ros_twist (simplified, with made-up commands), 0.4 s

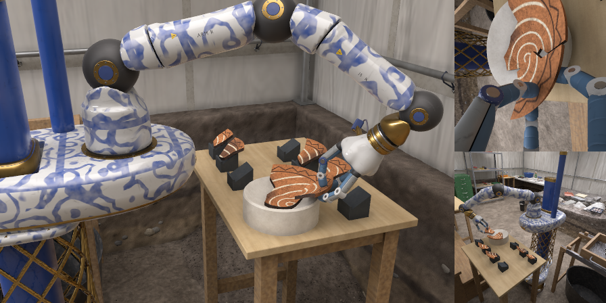R 467 -161 108, -48 49 -73, 51 -52 -68, 33, tips 0 3 140, 29 19 146, -30 19 147. Base. Camera 23 -925 529, 27 89 -37, 96 -29 -1

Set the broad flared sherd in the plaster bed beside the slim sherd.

twist: {linear: {x: -0.006, y: 0.007, z: -0.034}, angular: {x: -0.11, y: -0.09, z: -0.07}}
gripper: {position: 0.032}
thumb: {thumb_x: 0.000, thumb_y: 0.000, thumb_z: 0.000}
index: {index_x: 0.000, index_y: 0.000, index_z: 0.000}
middle: {middle_x: 0.000, middle_y: 0.000, middle_z: 0.000}
cmd_vel: {linear: {x: 0.000, y: 0.000}, angular: {z: 0.000}}
